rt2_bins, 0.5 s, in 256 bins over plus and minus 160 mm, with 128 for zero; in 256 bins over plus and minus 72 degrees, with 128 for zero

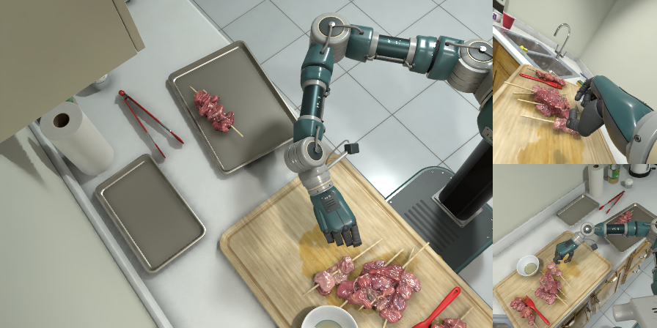R 534 -51 149, 2 48 -87, 26 84 47, 10, tips 17 29 106, 18 65 108, 6 44 74, -10 40 66, -21 39 60. Camera 819 94 1248, -18 -37 -91, -79 60 -9

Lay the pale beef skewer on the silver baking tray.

0 113 175 128 116 121 148 229 128 128 128 128 128 128 128 128 128 128 128 128 128 128 128
